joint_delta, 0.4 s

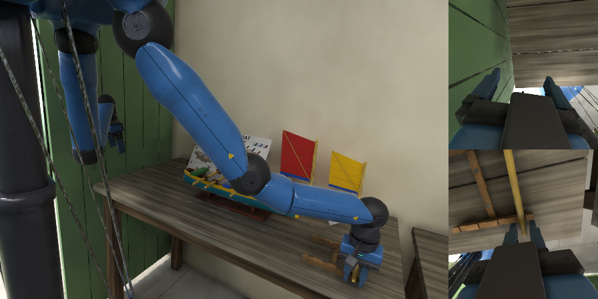R joints 41 34 48 9 -76 -57, 527 -559 24, 17 4 -98, 25 -97 0, 28. L joints 57 0 124 9 -113 -52, 304 501 173, 22 7 -97, 1 -100 -7, 94. Torso joints 764. Base. Camera -177 -715 529, 68 68 -26, 72 -69 7

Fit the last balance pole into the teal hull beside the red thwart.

R500499502500499501472
